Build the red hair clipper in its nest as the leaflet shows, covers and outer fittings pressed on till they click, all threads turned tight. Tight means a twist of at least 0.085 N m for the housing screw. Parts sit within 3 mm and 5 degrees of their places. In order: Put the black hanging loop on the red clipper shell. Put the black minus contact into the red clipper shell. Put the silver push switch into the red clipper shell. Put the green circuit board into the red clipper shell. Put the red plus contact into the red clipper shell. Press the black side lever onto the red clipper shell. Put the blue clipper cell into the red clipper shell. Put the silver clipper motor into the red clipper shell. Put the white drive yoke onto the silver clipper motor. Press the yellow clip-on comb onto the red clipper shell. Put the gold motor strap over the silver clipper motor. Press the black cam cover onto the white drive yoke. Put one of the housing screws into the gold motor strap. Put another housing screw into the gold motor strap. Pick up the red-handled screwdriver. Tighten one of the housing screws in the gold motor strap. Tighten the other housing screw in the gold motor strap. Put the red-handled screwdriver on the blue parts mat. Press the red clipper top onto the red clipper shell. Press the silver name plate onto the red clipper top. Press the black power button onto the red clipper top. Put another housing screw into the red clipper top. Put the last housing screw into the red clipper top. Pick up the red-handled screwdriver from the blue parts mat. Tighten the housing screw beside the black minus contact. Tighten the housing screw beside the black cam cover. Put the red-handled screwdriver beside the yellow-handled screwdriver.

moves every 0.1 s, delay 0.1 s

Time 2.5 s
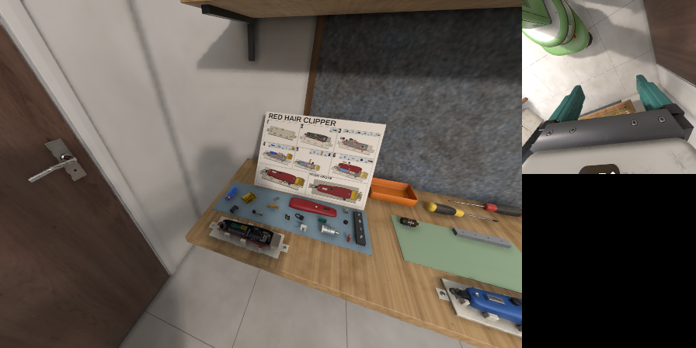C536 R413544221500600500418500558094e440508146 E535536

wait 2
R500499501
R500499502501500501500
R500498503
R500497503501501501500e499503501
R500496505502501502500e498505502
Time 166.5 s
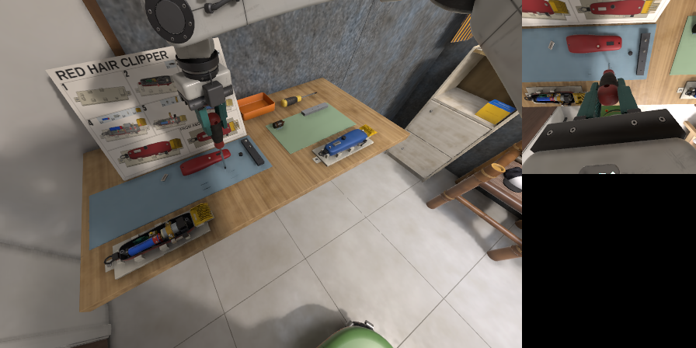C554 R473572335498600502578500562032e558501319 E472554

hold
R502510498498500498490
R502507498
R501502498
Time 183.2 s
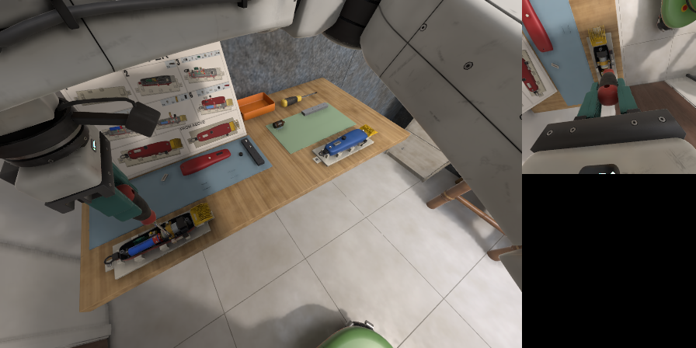C554 R449565281497600499540500408031e529508316 E472554

R500503498500560500500e499484495
R500503499499560500500
R500503498500560500500e497484494
R499503498500560500500
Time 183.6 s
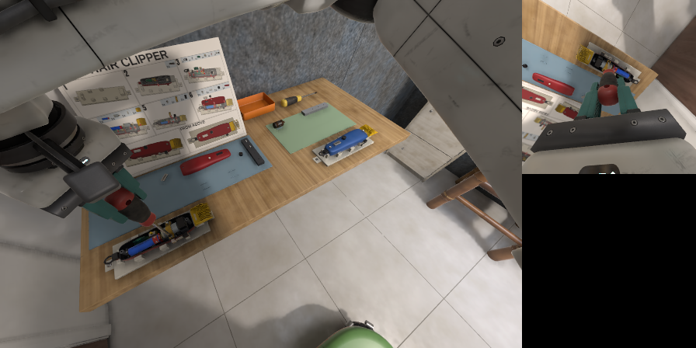C554 R448565280497600501455500411031e528501314 E472554

R499503499500560500500e496484493
R499503500499560500500
R499503500500559500500
R499503500500558500500
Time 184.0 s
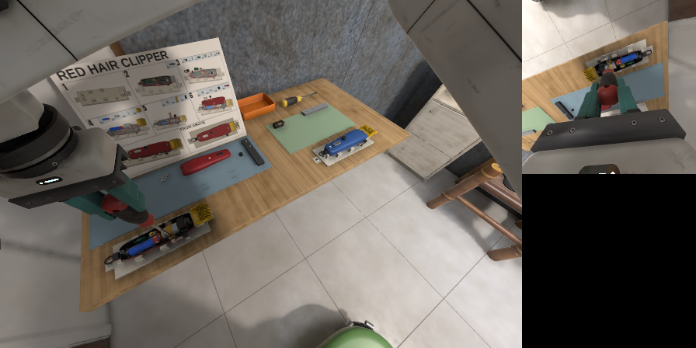C554 R448565280499600503403500477031e527495311 E472554

R499503500500542500500
R500503500500519500500
hold
hold
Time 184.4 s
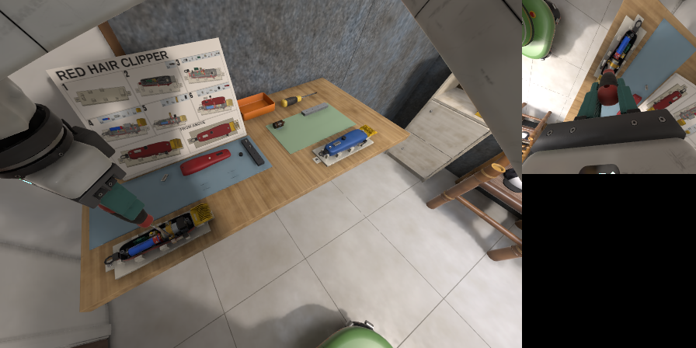C554 R447565280501600503406500533031e525491309 E472554

R501498500500499500500e500505502
R501495499500493500500e502513506
R501494499500473500500e502520509
R501497500500454500500e503520509
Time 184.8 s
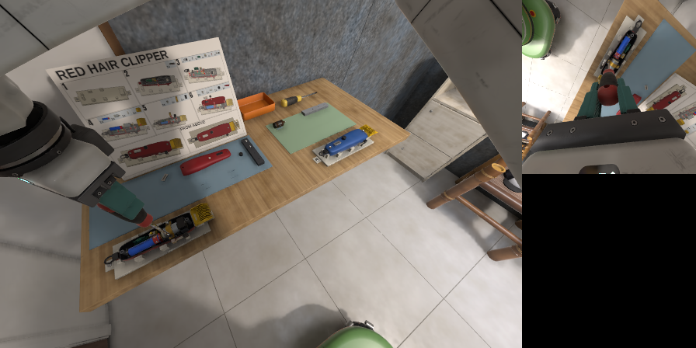C554 R448564279501600503404500530031e526494311 E472554

R502499501500444500500
R502500501500442500500e504516507
R502500501500442500500
R502500500500442500500e503514505
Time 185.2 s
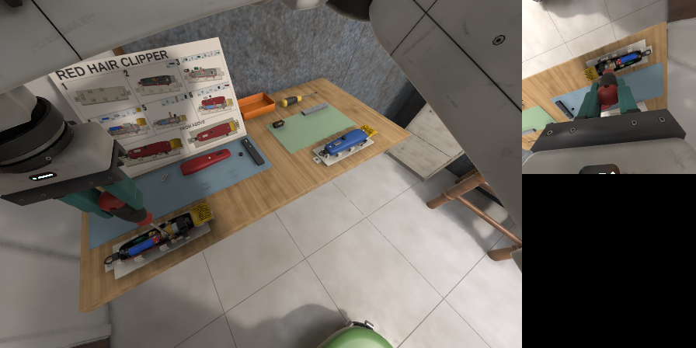C554 R448563280498600502410500456031e527502314 E472554

R501500501500442500500
R501499502501443500500e503508503
R500500502500443500500e502505502
R500500501500443500500
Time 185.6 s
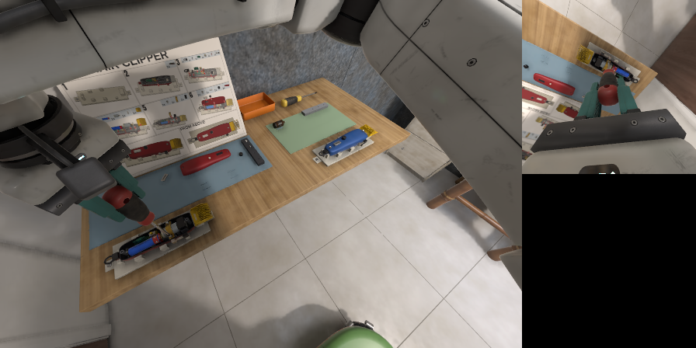C554 R449563280497600501474500403031e529507316 E472554

R500500501500442500500e499511502
R500499501501441500500
R499499501501441500500
R498500501500442500500e497511501
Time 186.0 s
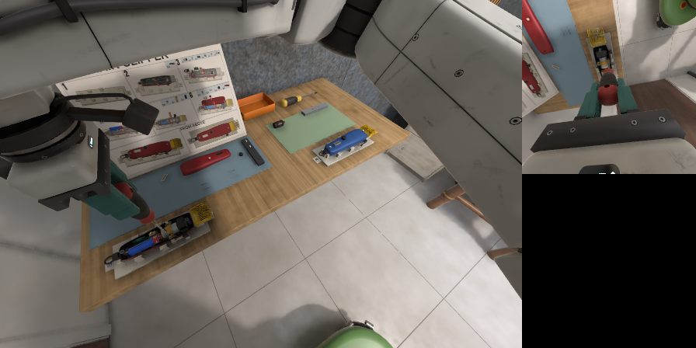C554 R449563281497600498556500417031e528512317 E472554

R498500501500442500500
R499500500500441500500
R498500500500441500500e493512499
R498499500500442500500
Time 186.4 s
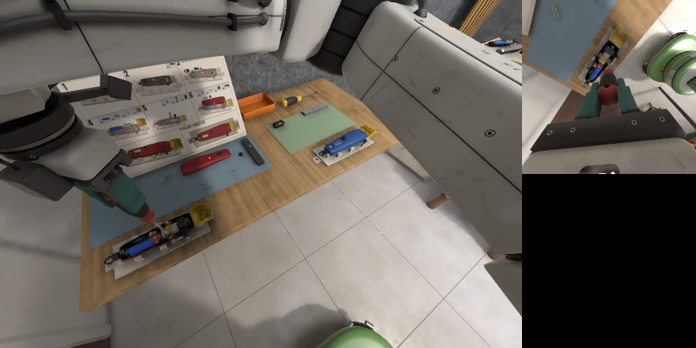C554 R448564281500600497599500488031e526518317 E472554

R499500499500442501500e494502498
R499500499500441501500e497493498
R499500498500441500500e499486498
R499500498500444500500e498490498
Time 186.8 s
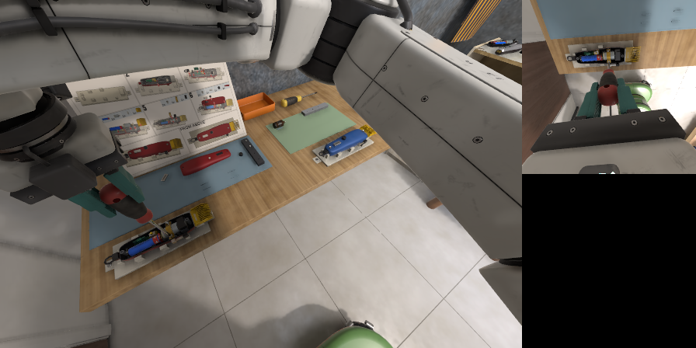C554 R447564281502600498573500568031e524518316 E472554

R499502499500463501500
R500506500500488500500
R501505501500519500500
R501503501500544500500e504496501
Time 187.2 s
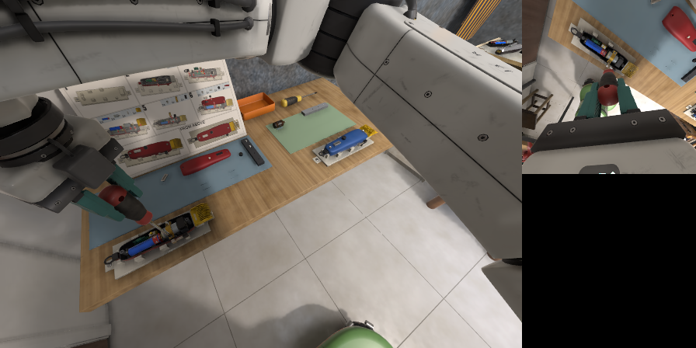C554 R447565281503600499529500596031e523517316 E472554

R501503501500557500500
R502503501500560500500e507491501
R502503501500560500500
R502503500500560500500e508489501
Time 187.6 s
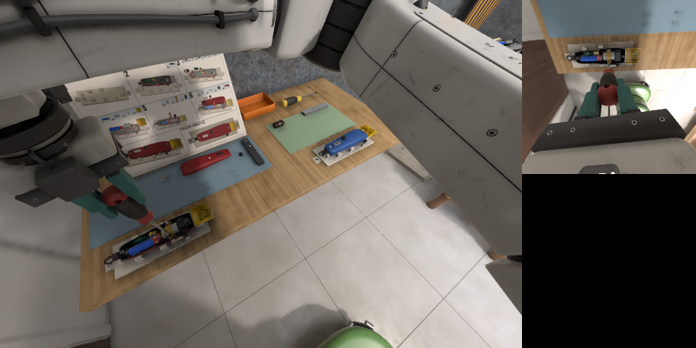C554 R447565281501600498585500552031e525514316 E472554

R502503500500559500500
R502503499500558500500
R502503499500559500500
R502503499500560500500
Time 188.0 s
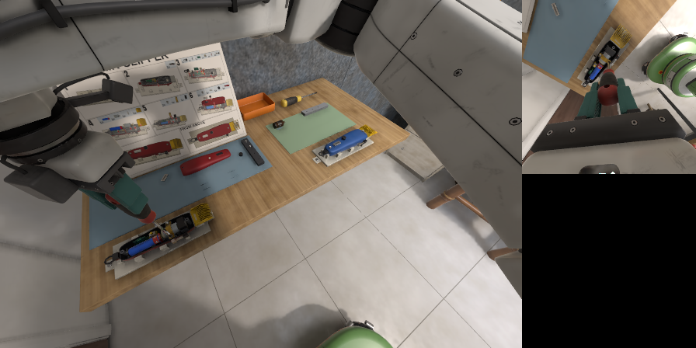C554 R448565281499600497595500470031e528510316 E472554

R502503499500560500500
R501503499500560500500e503488498
R501503498500560500500
R501503498500560500500e500486496
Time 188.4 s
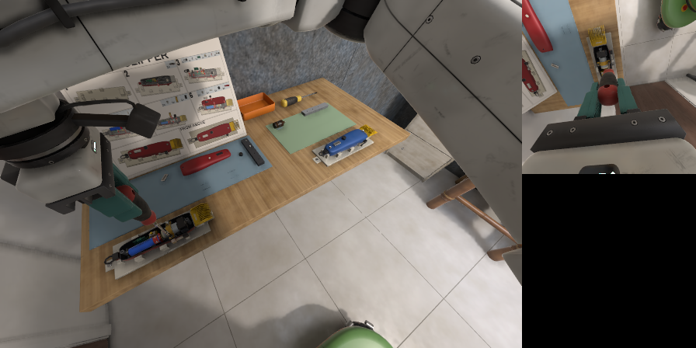C554 R448565281497600499539500408031e529506316 E472554

R500503498500560500500e499484495
R500503498500560500500
R500503498500560500500e497484493
R499503499499560500500
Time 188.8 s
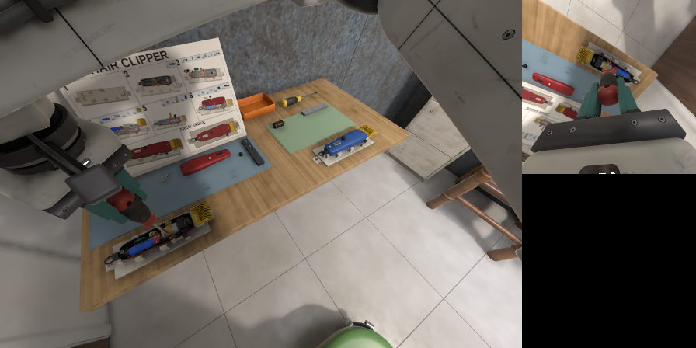C554 R448565280497600502455500411031e528499314 E472554

R499503499499559500500e496484492
R499503499500558500500e495491495
R499503499500558500500e495507501
R499503500499558500500
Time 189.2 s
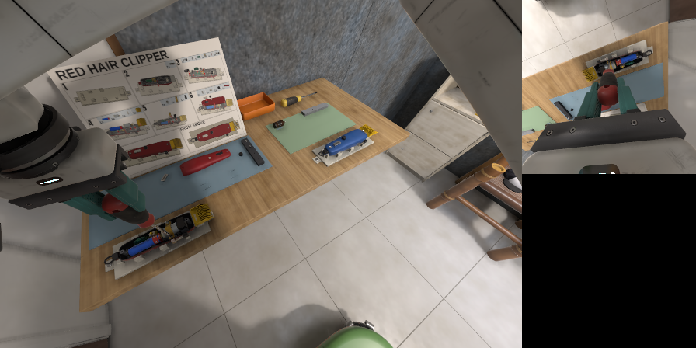C554 R448565280499600503403500475031e527493311 E472554

R499503500499543500500
R500503500500520500500
R500503500500506500500
R501503500
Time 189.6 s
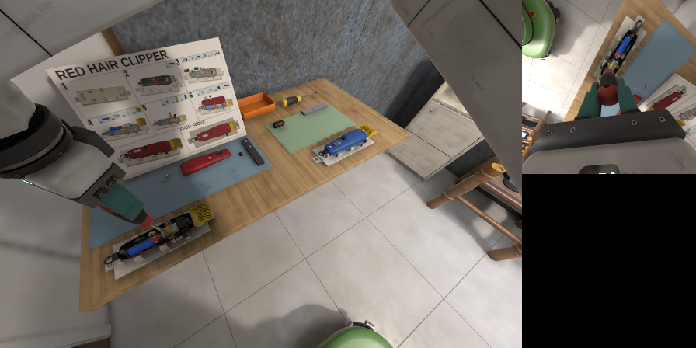C554 R447565280501600503406500533031e525493310 E472554

R501503500500501500505
R501500499500499500500
R501496500500497500500e501508504
R501494500500482500500e502520509
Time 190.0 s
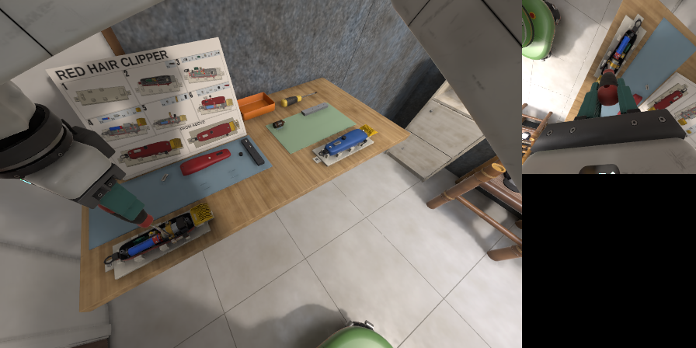C554 R447565279501600503405500532031e526494311 E472554

R501496500499461500500e501523509
R502499500500447500500e504519508
R502500500500442500500
R502500500500442500500e502515505
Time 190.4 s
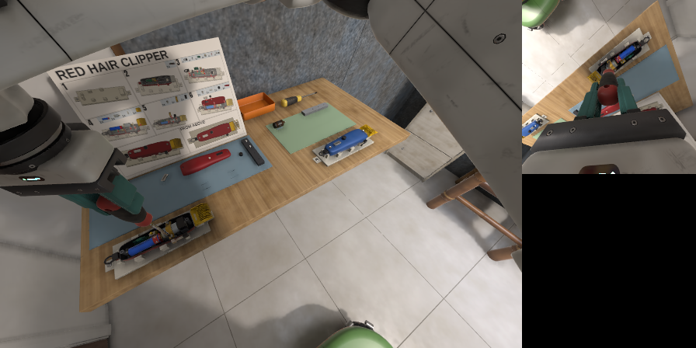C554 R448564280499600503401500485031e527501314 E472554

R501500501500442500500
R501499501500442500500e503512504
R501500501500443500500e503504502
R501500501500443500500
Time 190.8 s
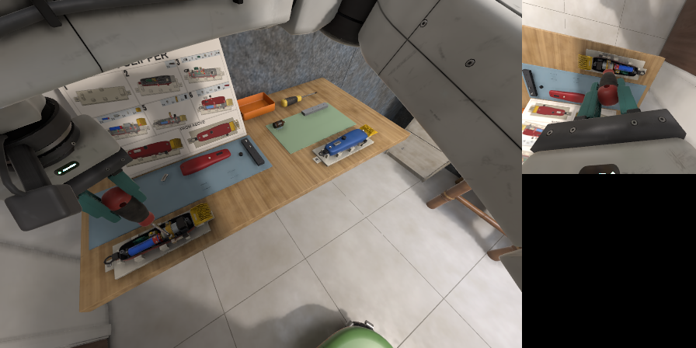C554 R448564280497600501447500415031e528508316 E472554

R501500502500443500500e502510503
R500500502500442500500
R499499502501442500500e499511502
R499500501501441500500
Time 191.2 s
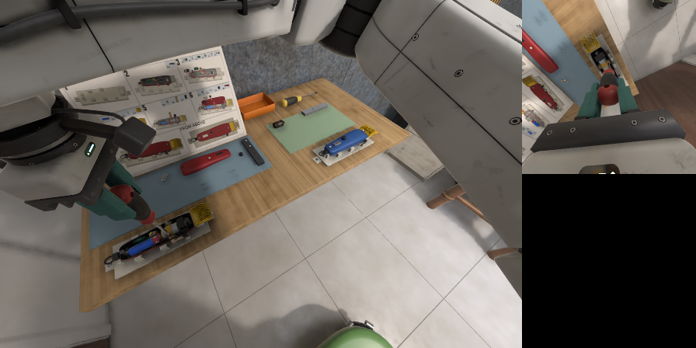C554 R449564281497600499528499404031e528512317 E472554

R499499501500441500500e498511501
R499500501500442500500
R498500500500442500500e496511500
R498500500500441500500
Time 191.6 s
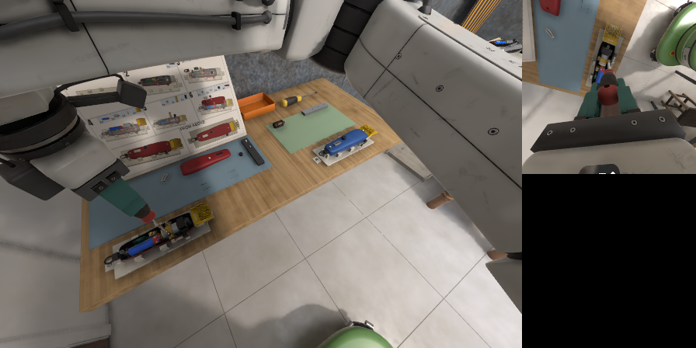C554 R448564281499600497591500459031e527517317 E472554

R498499500500441500500e495507499
R498500499500442500500e497501499
R499500498500442501500e495498498
R499500498500441500500e498488498
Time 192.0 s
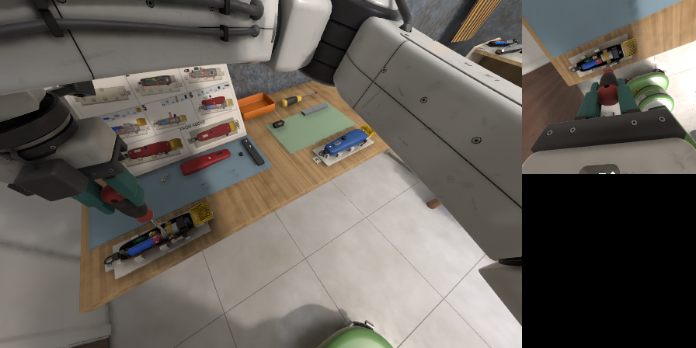C554 R447564281501600497590500543031e524520317 E472554

R499499499500441500500e498490498
R499501499500454500500
R500505499500477500500
R500505500500506500500
